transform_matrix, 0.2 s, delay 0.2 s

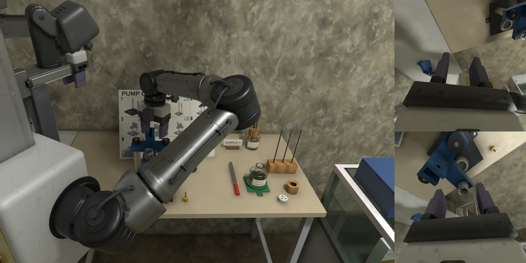R 450 -67 256, -6 0 -100, 0 -100 0, 60. L 384 199 398, 0 0 -100, 0 -100 0, 42. Base. Camera -232 -535 763, 78 35 -52, 44 -90 6
right matrix: 0.998 0.003 -0.061 0.450 0.003 -1.000 0.000 -0.067 -0.061 -0.001 -0.998 0.256; gripper: 0.060
left matrix: 1.000 0.002 0.000 0.384 0.002 -1.000 0.002 0.199 0.000 -0.002 -1.000 0.398; gripper: 0.042
base: 0.000 0.000 0.000

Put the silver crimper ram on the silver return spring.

right matrix: 0.964 0.003 -0.266 0.559 0.004 -1.000 0.002 -0.061 -0.266 -0.003 -0.964 0.260
left matrix: 1.000 0.002 0.000 0.384 0.002 -1.000 0.002 0.200 0.000 -0.002 -1.000 0.399
